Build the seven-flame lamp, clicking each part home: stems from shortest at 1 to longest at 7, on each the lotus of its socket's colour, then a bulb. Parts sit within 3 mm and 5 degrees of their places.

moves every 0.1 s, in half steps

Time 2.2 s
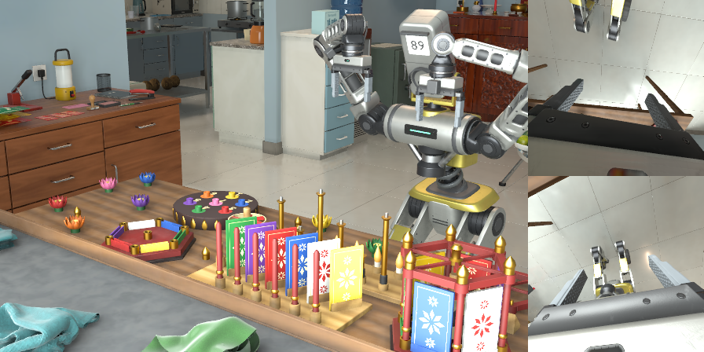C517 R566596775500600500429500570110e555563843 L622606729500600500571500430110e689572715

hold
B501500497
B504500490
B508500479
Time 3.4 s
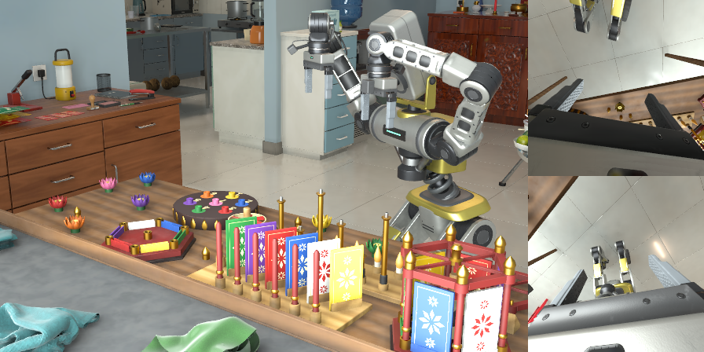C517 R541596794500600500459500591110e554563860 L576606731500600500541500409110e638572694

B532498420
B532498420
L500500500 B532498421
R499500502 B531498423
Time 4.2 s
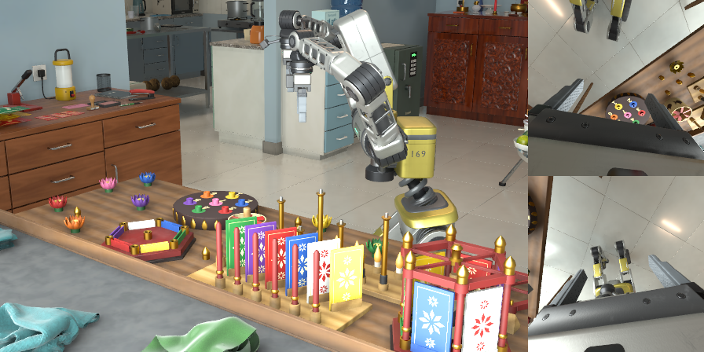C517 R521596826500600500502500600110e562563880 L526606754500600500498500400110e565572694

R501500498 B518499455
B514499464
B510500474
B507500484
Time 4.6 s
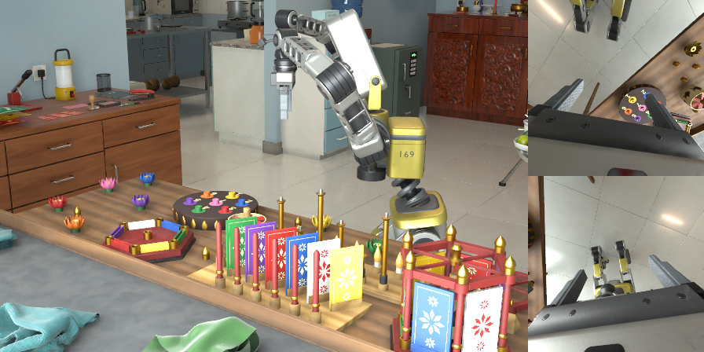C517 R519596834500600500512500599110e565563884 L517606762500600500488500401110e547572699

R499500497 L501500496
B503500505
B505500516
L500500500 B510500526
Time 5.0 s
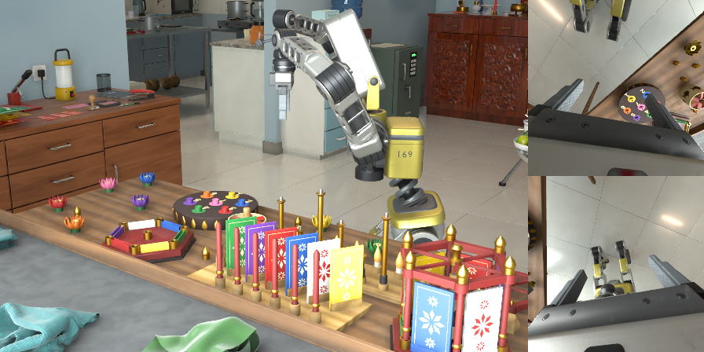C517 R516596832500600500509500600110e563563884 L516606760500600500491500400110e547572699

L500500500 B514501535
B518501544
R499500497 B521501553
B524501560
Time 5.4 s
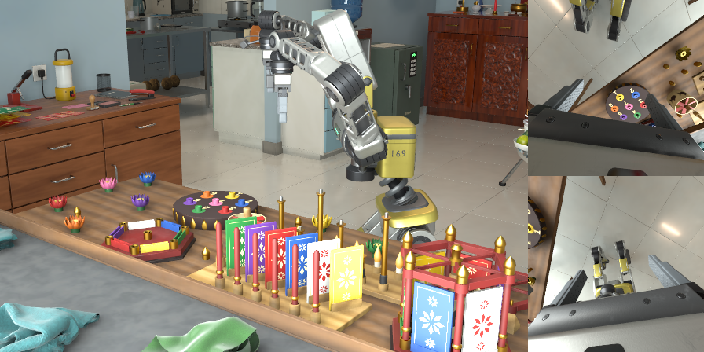C517 R504596821500600500495500600110e544563880 L514606750500600500505500400110e552572694

B526502566
B528502572
L501500498 B530502576
B531502579
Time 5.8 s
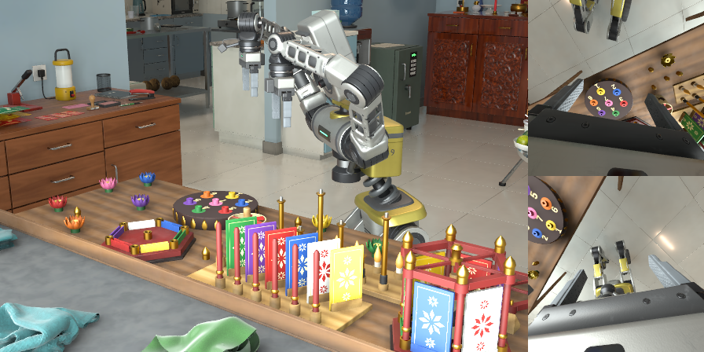C517 R488596800500600500474500596110e516563867 L513606733500600500527500404110e563572687

B532502580
B531502581
B531503580
B530503577
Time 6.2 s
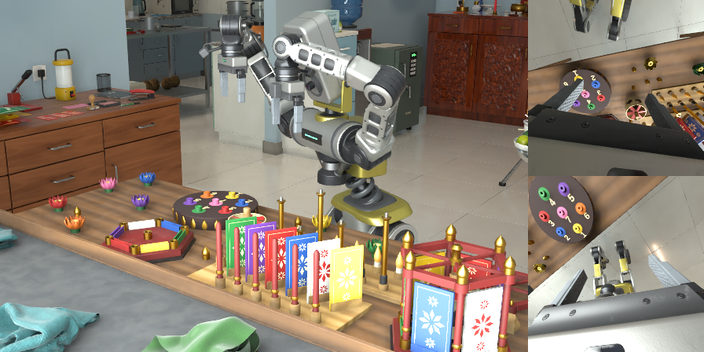C517 R476596774500600500451500587110e487563846 L517606715500600500549500413110e576572683

B529502573
B527501568
B524501562
B521501555
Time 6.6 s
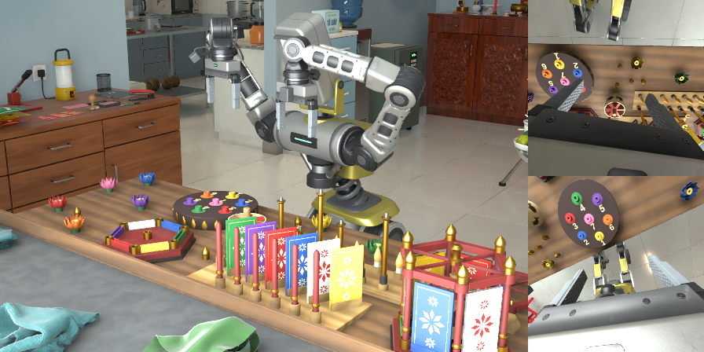C517 R471597751500600500435500576110e467563823 L523606701500600500565500424110e588572681

B518501547
B515501538
B511500528
B507500519
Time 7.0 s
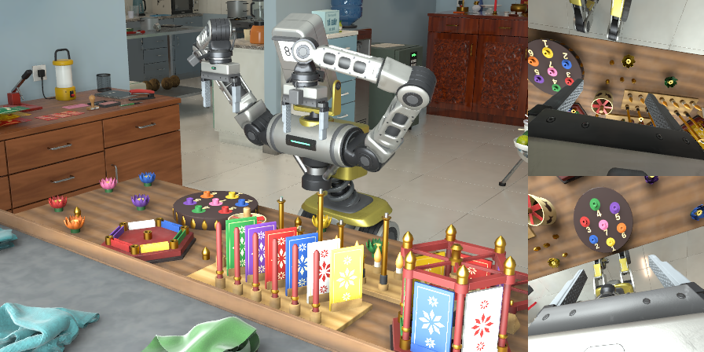C517 R471597739500600500427500568110e458563808 L528606695500600500573500432110e595572682

L499500502 B504500509
R499500502 L497500501
R499500502
hold
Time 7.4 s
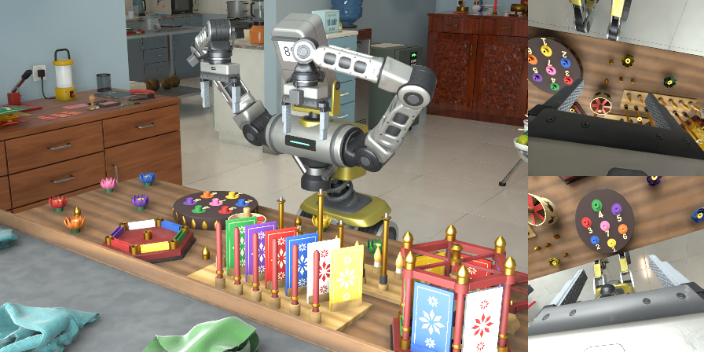C517 R471597738500600500427500568110e457563806 L528606694500600500573500432110e595572682

hold
hold
hold
R487506508500504500460 L495498485500498500460
R472514520500508500500 L489500466497494501460
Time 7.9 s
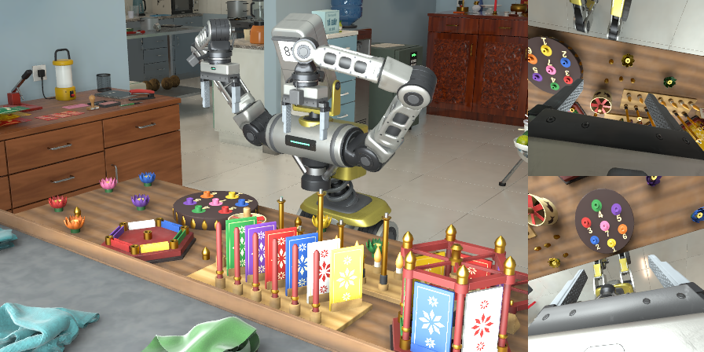C517 R470597739500600500427500569096e456563806 L527605693500600500574500433110e595572681

R451534535500514500500 L495510438497488503460
R440550548499518502500e452542555 L507520415496482505460
R433560555497520503500 L520526405494474504460e528528482
R430566558496522505500e448562566 L527528408495468502476e533528486
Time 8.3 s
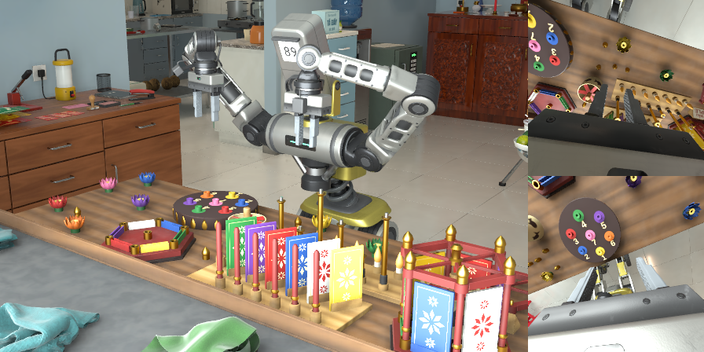C517 R458607748499600499436500577070e448571818 L528609677498600497582500443030e598577678

R431566560495522507500e451572565 L533526414495466502500e532528488
R429566560495522507500e463572567 L535524421495464502500e529526491
R431564560495522509500e470578566 L534522429496464501500
R431566560496522511500e473586563 L532520435496462501500e517528487
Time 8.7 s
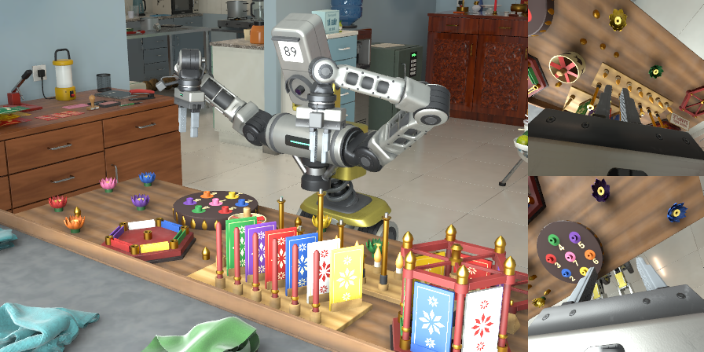C517 R443621761493600495450501587070e439587832 L535614660497600494594500466016e604582675

R431566560496524511500e483586560 L531522437496462501500e515534482
R431566560497524509500e490590558 L533522438496464501500
R433564563497526509500e497592550 L533522438496464501500
R433564563497528508500 L533524438496464499500
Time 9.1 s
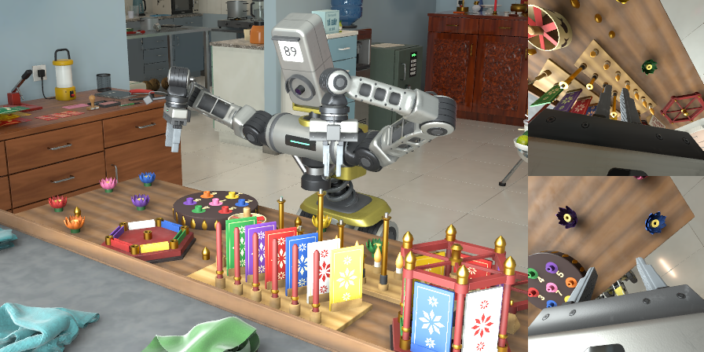C517 R428635775485599494467501594070e436607845 L542619646499600490600500494016e608588673

R433564563499530508500 L535526434496464499500
R433564563500530506500 L535530428496464501500
R438562560501530504500 L538536420494466500500
R444556554501528503500 L538540414494468498500
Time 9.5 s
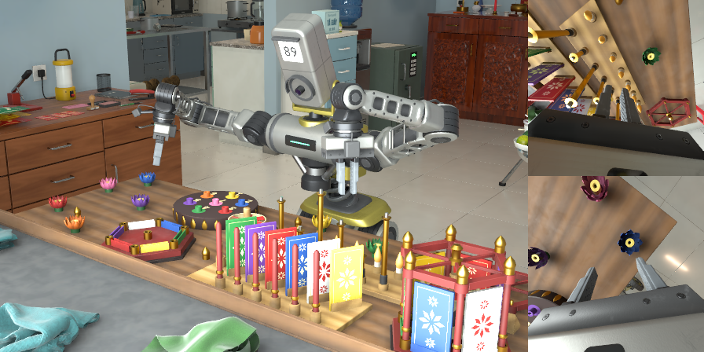C517 R414649788480598497489501599070e440624854 L550626630502599488598500520016e609593671

R458542540501520503500 L532546412492474497500
R472528524500512500500 L526552411492482497500
R485514512500506500500 L515554418492490497500e478528477
L504556429492496497500e477530477
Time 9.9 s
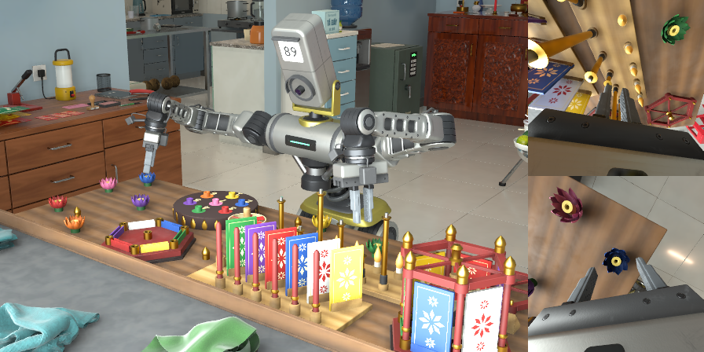C517 R407656794480598500499500600070e443630857 L556637612507598484594499535016e605598667

L495548449494500500500
L491534471494502500500
L491516488
L497506497
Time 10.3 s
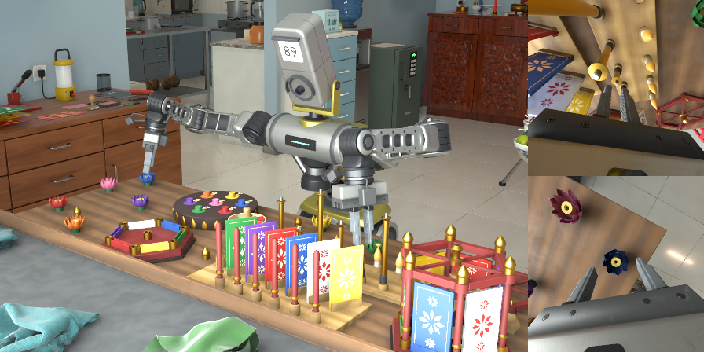C517 R407656794479598500499500600070e443630857 L555644604507598481594500535016e602601664

hold
hold
hold
L500514500
L501530498
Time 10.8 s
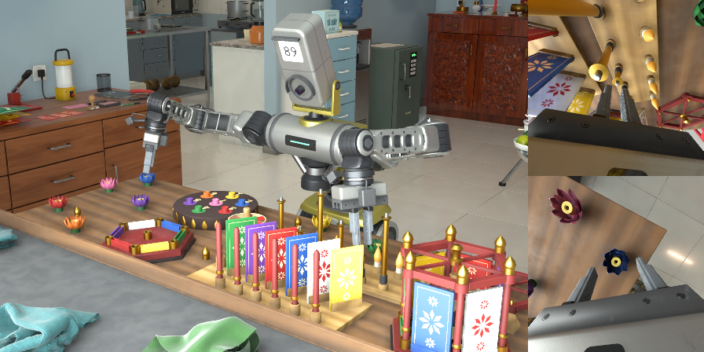C517 R407656794479598500499500600070e443630857 L555645604507598480594500535016e603601664

L503530497e506520496
L503520497e504520495
L501510498
hold
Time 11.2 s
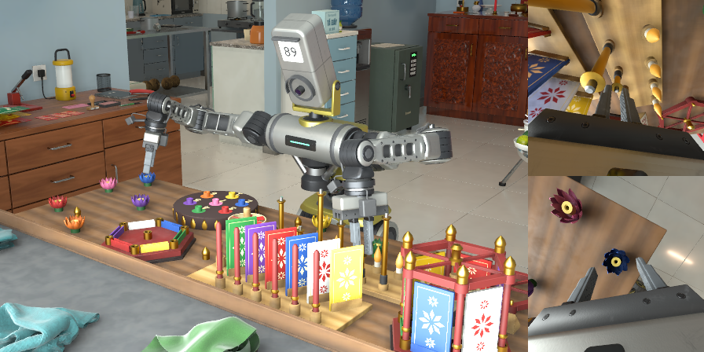C517 R407656794479598500499500600070e443630857 L555650603507598480594500535016e603605664

hold
L500500500500500500483
hold
hold
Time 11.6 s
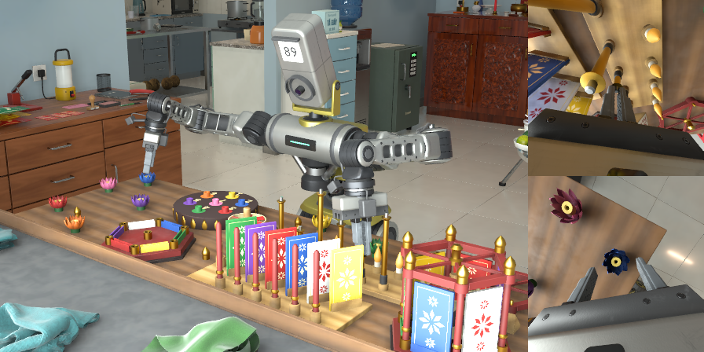C517 R407656794479598500499500600070e443630857 L555650603507598480594500535006e603605664

hold
L500496500
L500474500
L501452504
L502440524
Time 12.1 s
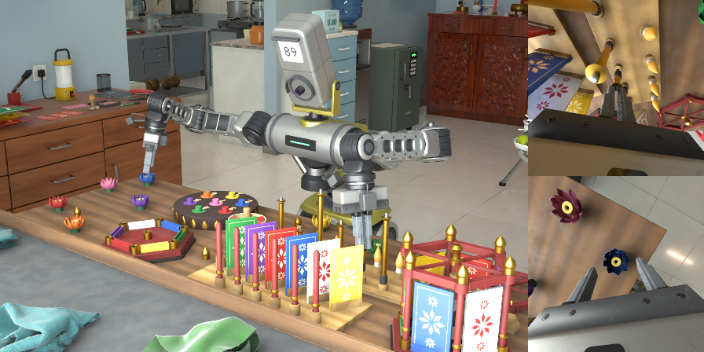C517 R407656794479598500499500600070e443630857 L555645604507598480594500535006e603603664

L502442548
L491450571
L472460588
L458472593
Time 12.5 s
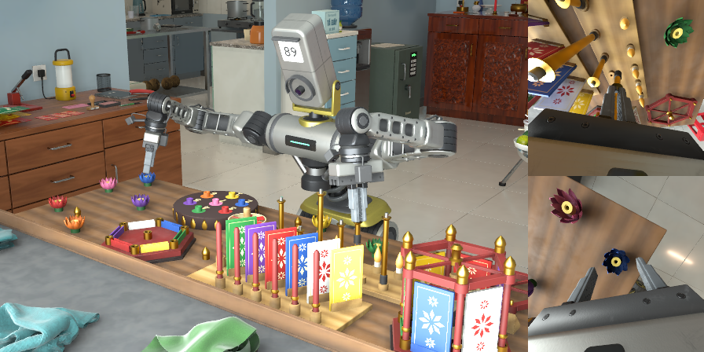C517 R407656794479598500499500600070e443630857 L553634618507598480594501535006e607601666

L450480592503502499500e494478506
L442488590e483472505
L438492588
L434496587
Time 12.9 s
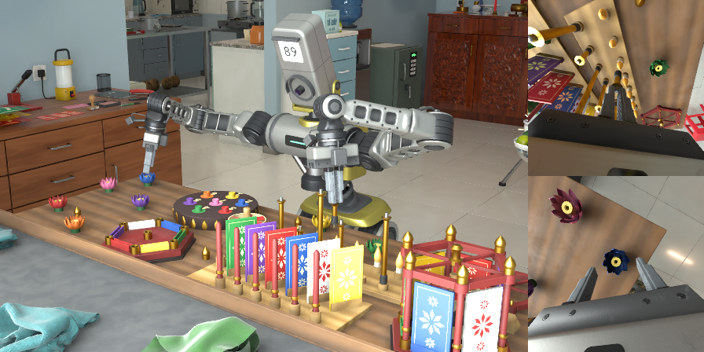C517 R407656794479598500499500600070e443630857 L541631637507598480594500534006e604596667

L433500586502502501500
L430502583e452466502
L430504581
L430506581500502500500
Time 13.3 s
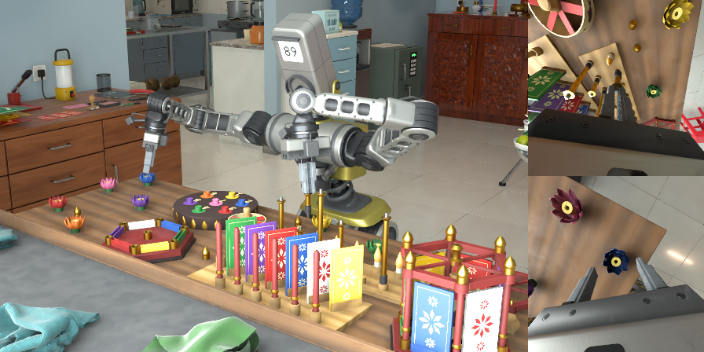C517 R407656794479598500499500600070e443630857 L526631655507598480594500533006e594589668

L428506580502504501500
L428506580502504501500e429468513
L428508580e427468518
L430508581499502502500e422474521
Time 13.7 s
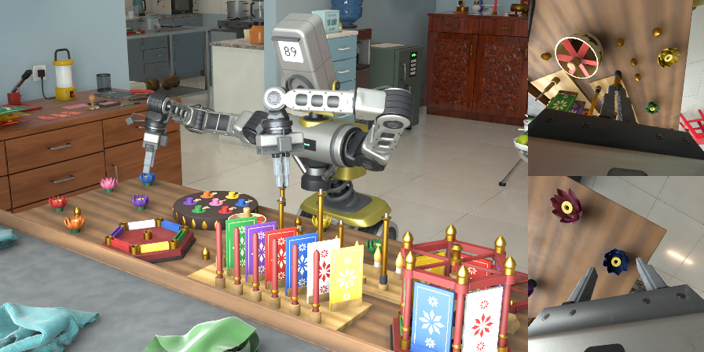C517 R407656794479598500499500600070e443630857 L511632673507598480595499531006e578582670

L430510581e422478523
L432510582502504501500e420482528
L432510582e419484535
L436510583
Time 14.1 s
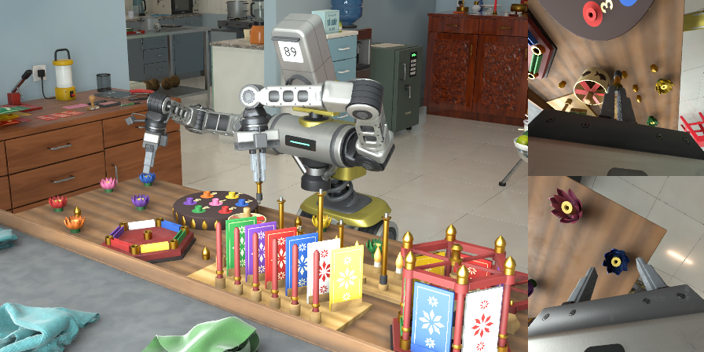C517 R407656794479598500499500600070e443630857 L496635691506598480596499529006e560578677

L437510586500502500500
L440510589
R500500500 L444510590499504502500
L450510592e435496557
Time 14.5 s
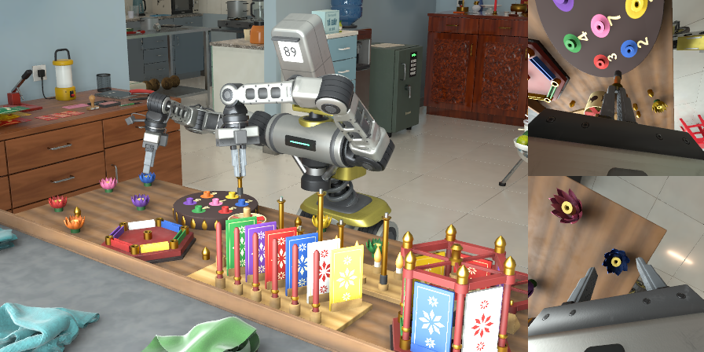C517 R407656794479598500499500600070e443630857 L483637710506598480596500527006e543577687

L457508595e439496563
L470506593e450496561
L483504588502502501500e464498553
L497504567
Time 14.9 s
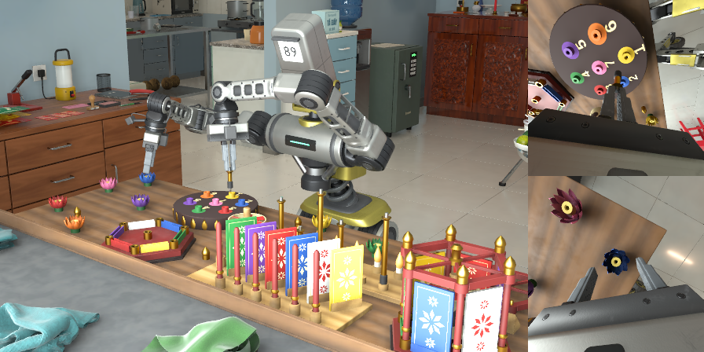C517 R407656794479598500499500600070e443630857 L477638730506598480596500526006e532576700

L506504543
L508502520500500500500
hold
hold
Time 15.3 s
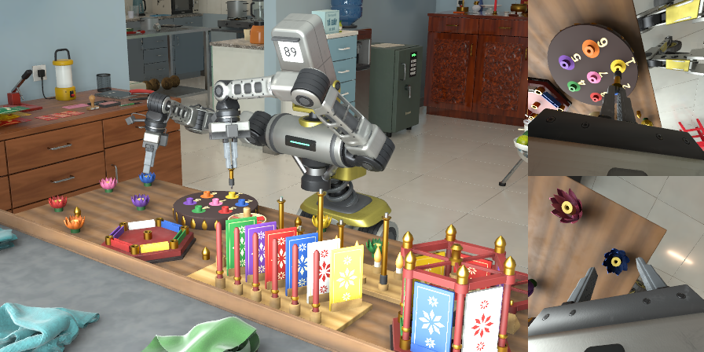C517 R407656794479598500499500600070e443630857 L478639736505598480597500526006e531576703

hold
hold
L501510498
L501518496
L499522497
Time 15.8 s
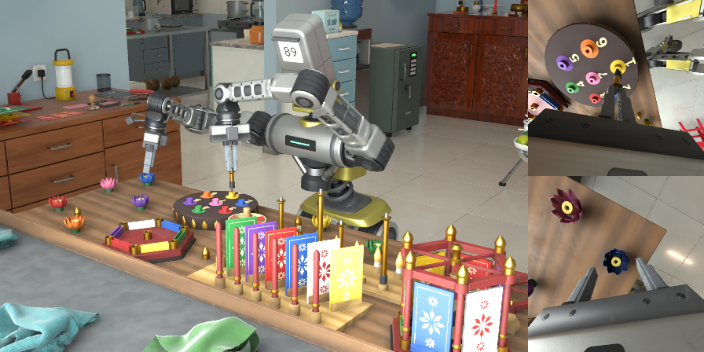C517 R407656794479598500499500600070e443630857 L478641735506598480597500526006e531576702

L498522499
L500526500
L500528500
L500528500
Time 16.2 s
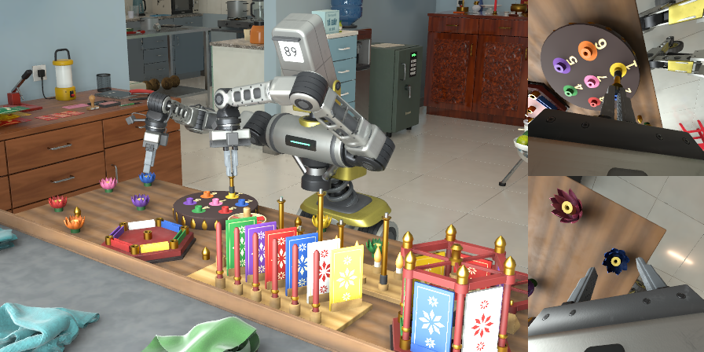C517 R408656794479598500499500600070e443630857 L478644735505598480596501526006e530577702

L500536500
L500538500
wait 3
L501520498
L501504498
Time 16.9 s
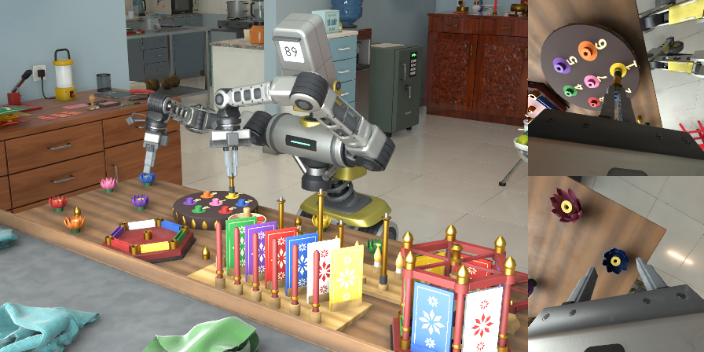C517 R408656794479598500499500600070e443630857 L478645735505598480596500527006e530578701

L500500500
L500500500500500500511
hold
hold
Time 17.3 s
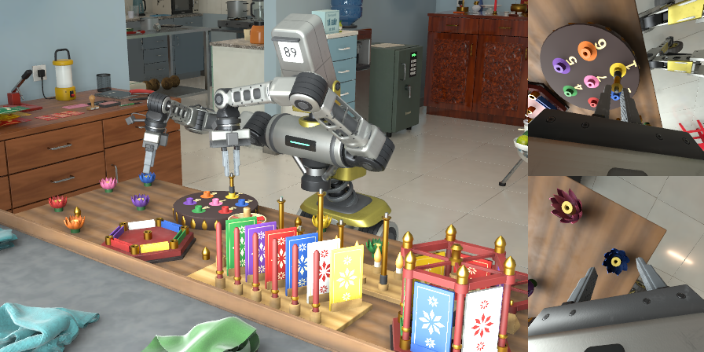C517 R407656794479598500499500600070e443630857 L478644735505598480596500526017e530578701

hold
L500498500
L499484502
L500470500
L505464485
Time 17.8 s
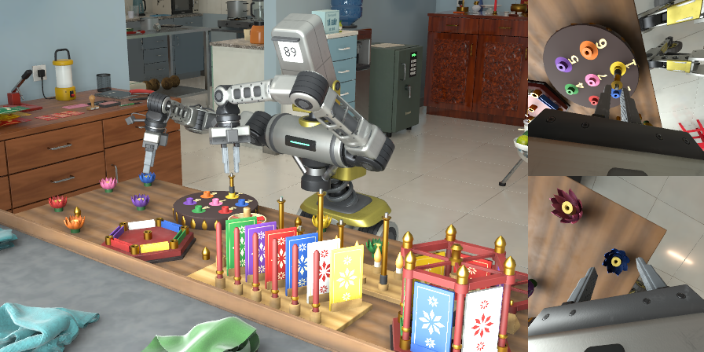C517 R407656794479598500499500600070e443630857 L478641736505598480596500526017e531577702

L513462464500498500500e529482485
L528462440500494500500
L543464422500494500500
L549468411500492500500
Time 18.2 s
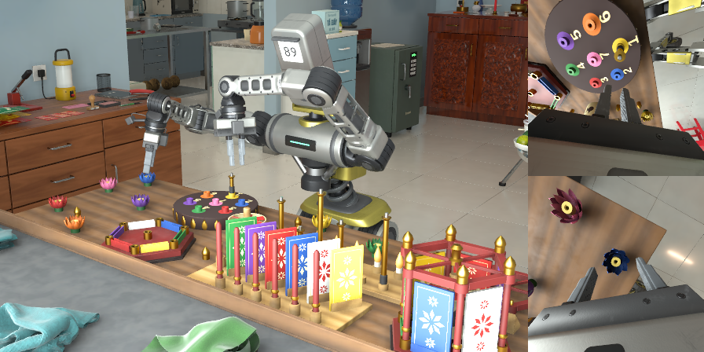C517 R407656794479598500499500600070e443630857 L483633724506598481596500529017e540573694

L552470410498492499500
L554474411498492499500e573496452
L555476412501490498500e573500456
L554478409501490498500e573506458
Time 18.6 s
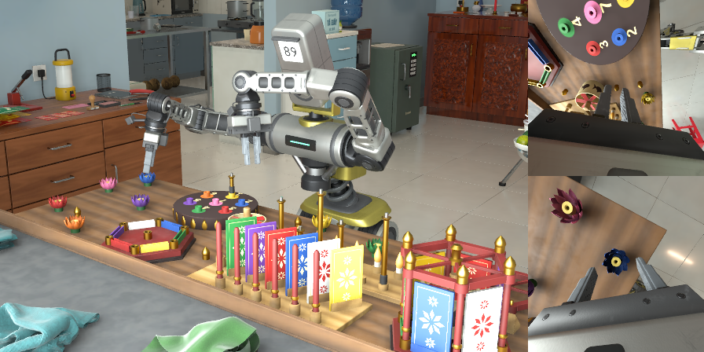C517 R407656794479598500499500600070e443630857 L495627704507598481593500535017e556573683

L554482409498490499500
L555484407498490499500
L553486406498490499500
L549490405500490500500e560520475
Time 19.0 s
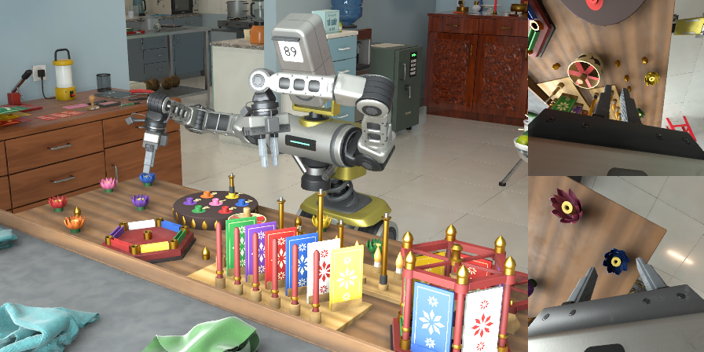C517 R407656794479598500499500600070e443630857 L506624684509598481591500542017e571577675

L549494405500490500500e556520480
L547498404498490499500
L546502404498490499500
L540510402500490500500
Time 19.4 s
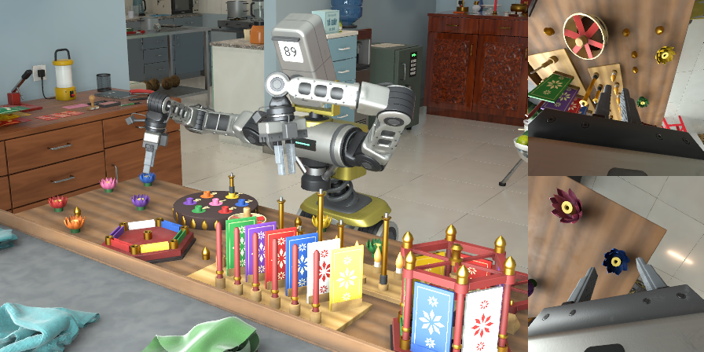C517 R407656794479598500499500600070e443630857 L517623663510598482587500549017e582582670

L536516400500490500500
L528526400498492499500e516524486
L520534403498492499500e505522487
L510546414500492500500e495524485
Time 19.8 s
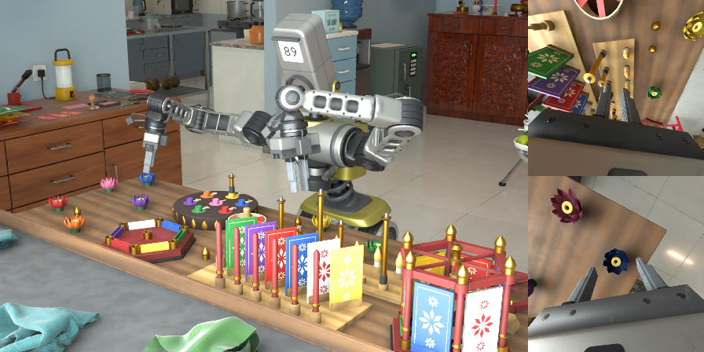C517 R407656794479598500499500600070e443630857 L523628642511598483584500555017e586588667

L501554426500494500500
L495550449
L491538473498498499500
L493520489
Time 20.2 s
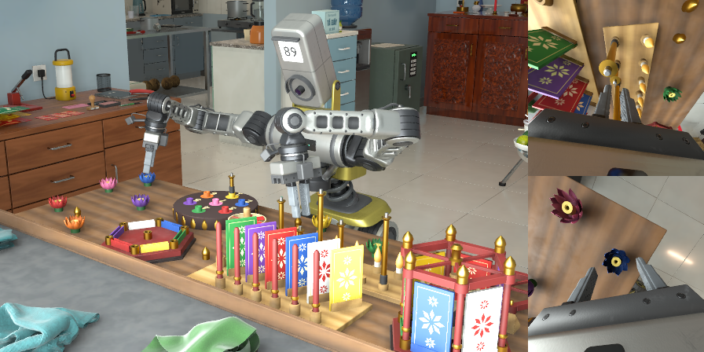C517 R407656794479598500499500600070e443630857 L523639631512598483582499557017e583593664

hold
L500500500
hold
hold
L503516499
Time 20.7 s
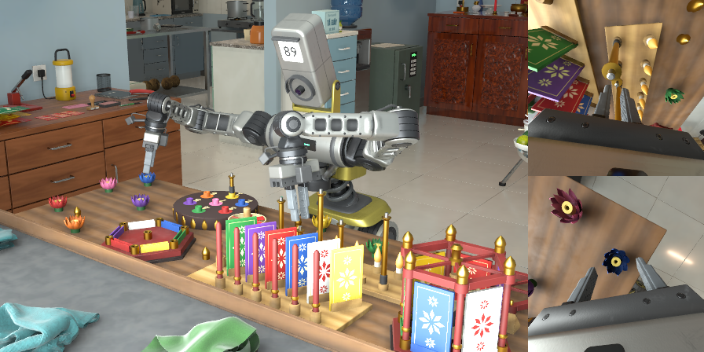C517 R407656794479598500499500600070e443630857 L522640630512598483582500558017e583593664

L503530497
L504530495
L503520499
L500510500
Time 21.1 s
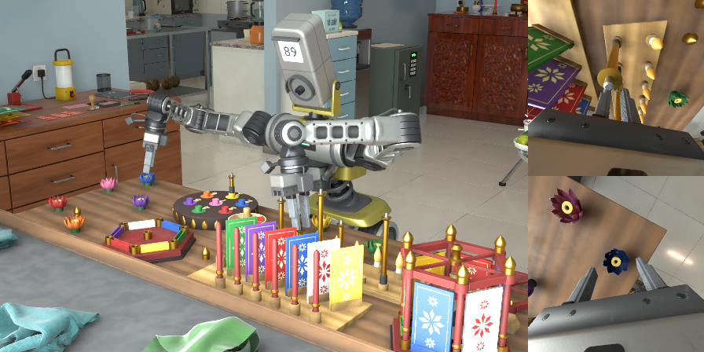C517 R407656794479598500499500600070e443630857 L523645629512598483582500558017e584596663

hold
hold
L500500500499500502483
hold
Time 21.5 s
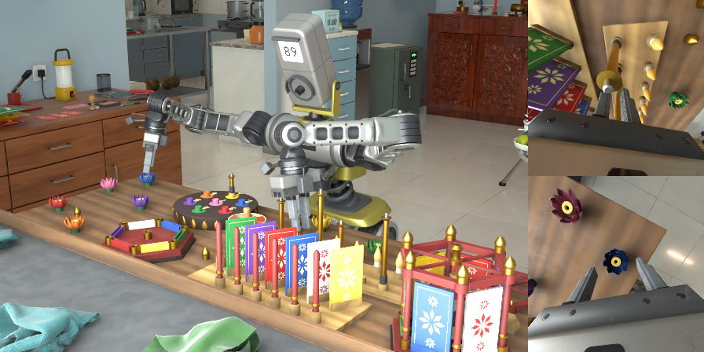C517 R407656794479598500499500600070e443630857 L523645629512598483582500558012e584596663

hold
hold
L501496498
L501476498
L501452504500502500500
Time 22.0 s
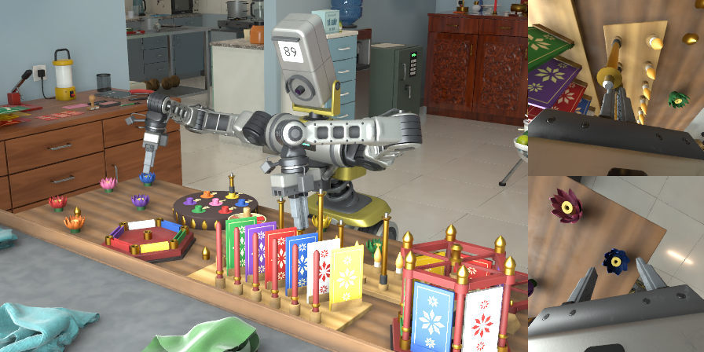C517 R407656794479598500499500600070e443630857 L523643629512598483582500558006e584595663

L501442526500508500500
L499446549502516501500
L490450573502520501500e510472514
L479458588502522501500e500470517
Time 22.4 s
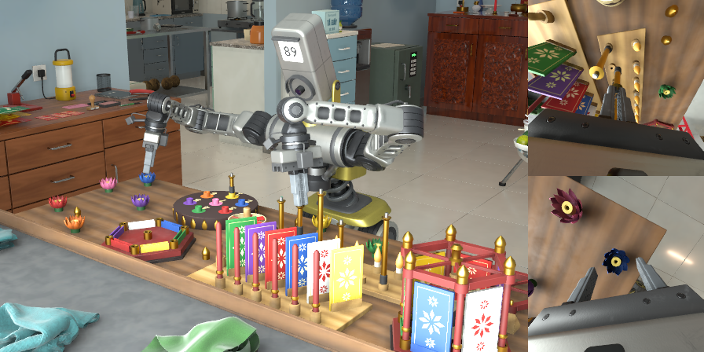C517 R407656794479598500499500600070e443630857 L522632639509598483587500549006e586590665

L467466597502520501500e488472515
L460474598504516499500e476474515
L456480597503512499500e465472515
L454484596500508500500e460472517
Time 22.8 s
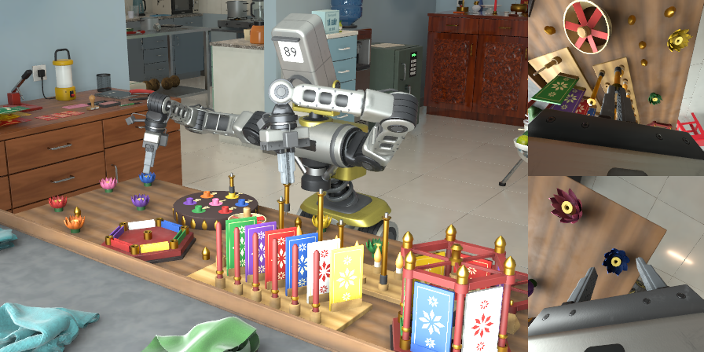C517 R407656794479598500499500600070e443630857 L514625660507598483593500538006e582584669

L453490596e452470521
L449494594e444470524
L447496594e439472529
L449498594500500500500e437474533
